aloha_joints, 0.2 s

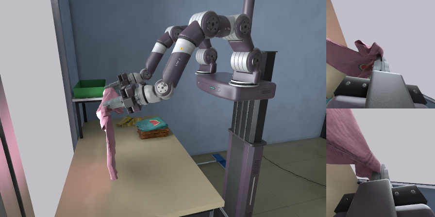R joints -9 24 63 61 12 -41 -95, 667 -127 421, 95 1 -30, 30 -3 95, 6. L joints 15 36 42 72 -47 -51 119, 669 224 430, 89 -34 -28, 30 0 95, 3. Torso joints 958. Base. Camera 655 963 639, -25 -92 -30, -96 26 0
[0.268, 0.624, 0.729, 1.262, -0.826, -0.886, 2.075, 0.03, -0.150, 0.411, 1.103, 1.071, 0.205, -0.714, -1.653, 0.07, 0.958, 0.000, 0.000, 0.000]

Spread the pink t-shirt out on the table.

[0.271, 0.635, 0.726, 1.253, -0.828, -0.889, 2.076, 0.00, -0.143, 0.398, 1.093, 1.079, 0.199, -0.688, -1.671, 0.06, 0.959, 0.000, 0.000, 0.000]
